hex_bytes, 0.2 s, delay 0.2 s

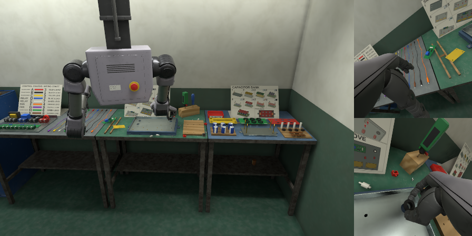R -59 763 1746, 2 100 3, 75 -4 66, 14, tips 14 24 124, 22 60 125, 5 45 63, -12 43 56, -28 40 51. L -667 591 1494, 0 100 0, 20 0 -98, 96, tips 15 12 123, 26 -105 124, 5 -106 125, -16 -106 122, -40 -102 103. Base. Camera 1599, 0 40 92, 100 1 0

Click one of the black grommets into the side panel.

7FF7FB840800800800FEF7DA75183380E899844800800800800800800800800800800800800800800800000800800800800800800800800800800800800800800800800800800
